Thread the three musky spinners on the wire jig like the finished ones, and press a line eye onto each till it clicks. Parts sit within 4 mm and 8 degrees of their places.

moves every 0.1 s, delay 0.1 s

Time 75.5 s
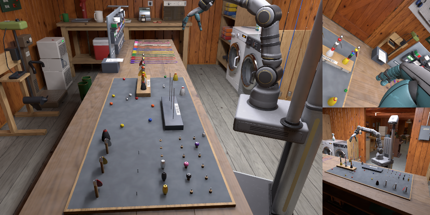C528 R541557587500600500407500537080t513490603i518589604m503590605e617534525

hold
R500497500
R500491500e500491500
R500482501e500482500
R499474501e499475501
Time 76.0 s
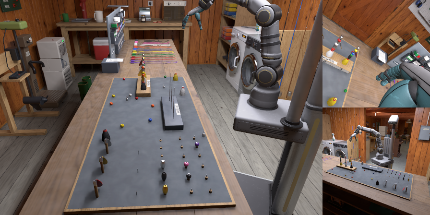C528 R541555587500600500407500537080t513490603i518589604m503590605e616534525

R499469501e498475502
R499471500e499476501
R500474500e500476500
R500477500e500476500
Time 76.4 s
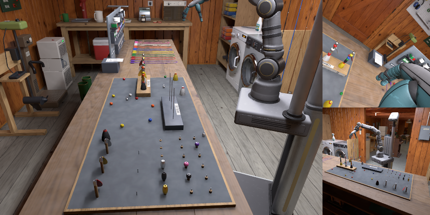C528 R541544587500600500407500537080t513490603i518589604m503590605e616525526

R500478501e500476500
R500484501e502476498
hold
hold
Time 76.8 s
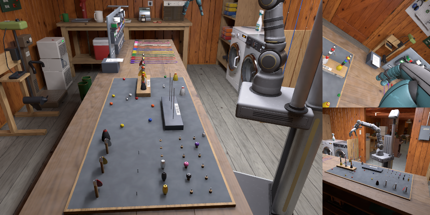C528 R541537587500600500407500537080t513490603i518589604m503590605e616516525

hold
hold
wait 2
B502497503
B507490509
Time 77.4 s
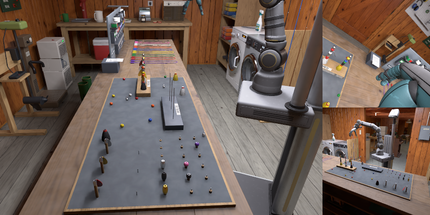C528 R541537587500600500407500537080t513490603i518589604m503590605e617514525

R499499502 B513481517
B519472525
B525464532
B530457539
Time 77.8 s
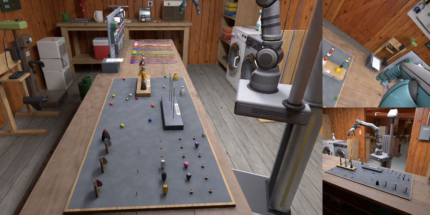C528 R536537590500600500405500532080t513490603i518589604m503590605e614514533

B534452544
B537449547
B539447549
B540446550
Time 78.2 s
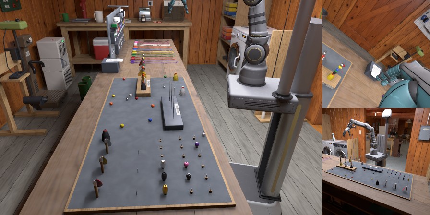C528 R520537601500600500402500520080t513490603i518589604m503590605e605514553

B539446549
B537449547
B534453544
B530458539
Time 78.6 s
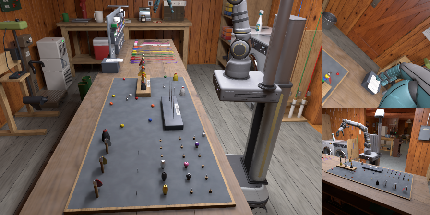C528 R500537610500600500400500506080t513490603i518589604m503590605e591514574

B526464533
B520472526
B513480518
B507489509
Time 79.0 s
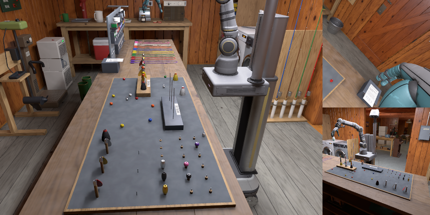C528 R485537614500600500400500495080t513490603i518589604m503590605e579514588

hold
hold
hold
hold
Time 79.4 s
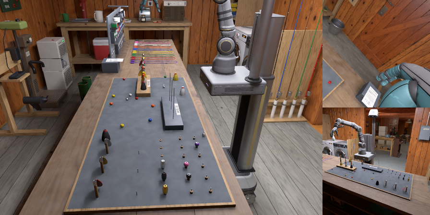C528 R483537614500600500400500494080t513490603i518589604m503590605e577514590

hold
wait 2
Rm500499500
Ri498500500m500487500
Ri497500500m500460488
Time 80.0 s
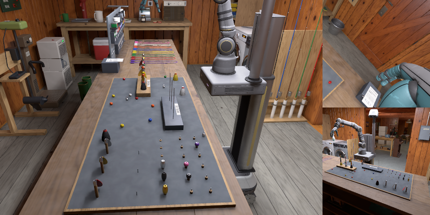C528 R483537614500600500400500494080t513490603i518589604m503590605e577514590

Ri496500500m501453471
Ri496500500m502462460
Ri498500500m502482467
hold
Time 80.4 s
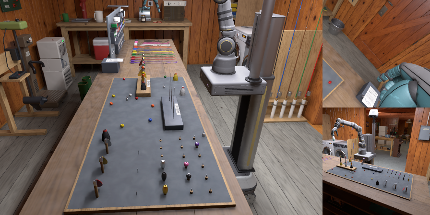C528 R483537614500600500400500494063t513490603i514589604m504542580e577514590

Rm500499494
hold
R501500498t500505501i500495501
R504501493t500511501i500489501
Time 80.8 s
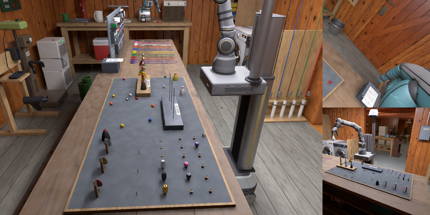C528 R483537614500600500400500494061t513489603i513589604m505537563e577514590

R508506485499498499500t500512501i500489501
R512514477497496498500t500513500i500488500
R515523470495493497500t500512500i500487500
R518532465492490496500t500508500i500493500
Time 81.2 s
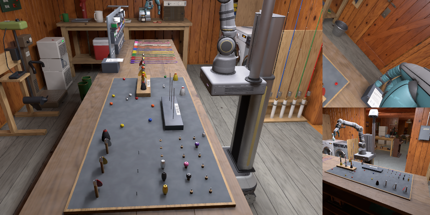C528 R486540607501600498400501491040t513503605i513575605m505537563e581513588

R520538462490487496500t501516499i501485499m500500498
R521541462489486495500t500501500i500498500m500500499
R521543462489485494500t499500500i500498500
R520544462489485494500t499498500i499503500m500500501
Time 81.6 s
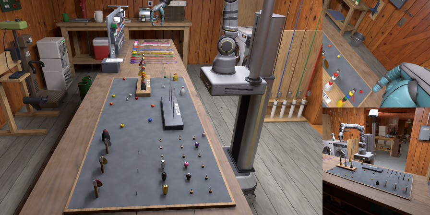C528 R494554593508599487403504475023t513514604i514563605m505537562e589513586

R520544463489484494500
R520545464489484494500
R519546464489485494500
R519547465489486494500
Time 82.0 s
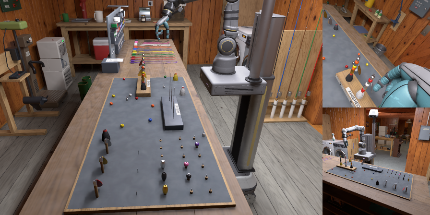C528 R501568581517596478410506458026t512513604i513566605m505537562e590513586

R519547465489486495500
R519547466490486495500
R518548467491487496500
R518549467491489496500
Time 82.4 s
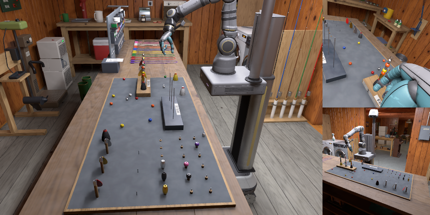C528 R509588566529590468421505439026t512513604i513566605m505537563e585513586

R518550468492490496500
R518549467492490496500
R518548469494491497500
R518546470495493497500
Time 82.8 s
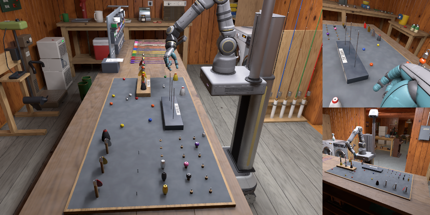C528 R516606553538585464430502429026t512513604i513566605m505537563e575515586

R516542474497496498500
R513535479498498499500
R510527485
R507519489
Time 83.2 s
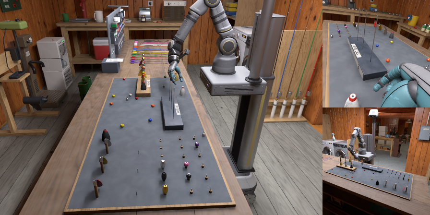C528 R522620544542583463433500425026t512513604i513566605m505537563e563519585

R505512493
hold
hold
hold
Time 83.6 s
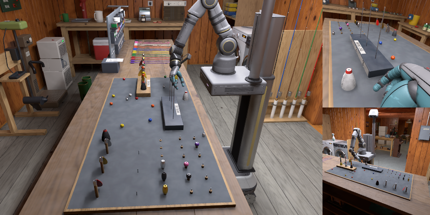C528 R524625542542583463433500425026t512513604i513566605m505537563e559521585

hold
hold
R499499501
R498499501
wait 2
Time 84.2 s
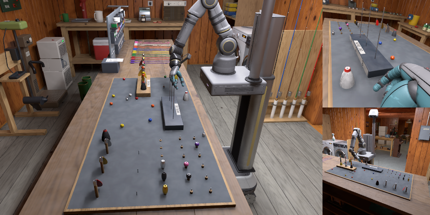C528 R523625542542583463433500425026t512513604i513566605m505537563e560521585

hold
R500497496
R501496490
R503495480
R505497473
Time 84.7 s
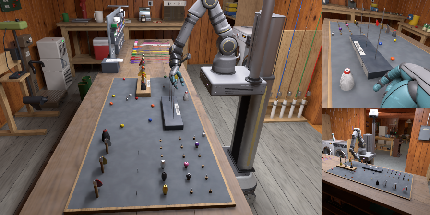C528 R523624541542583463433500425026t512513604i513566605m505537563e560520584

R506499470
R506501472
R505502478
R503502484
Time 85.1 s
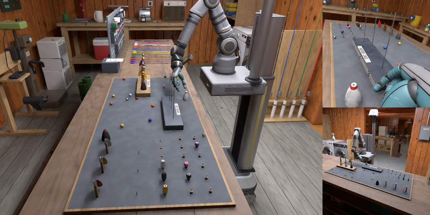C528 R525623530542583463433500425026t512513604i513566605m505537563e561520582

R502501492
hold
hold
hold
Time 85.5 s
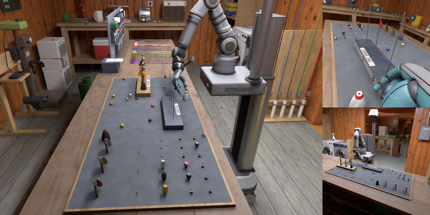C528 R526624526542583463433500425026t512513604i513566605m505537563e560520580

R502506498
R505511496
R507515494
R506514495
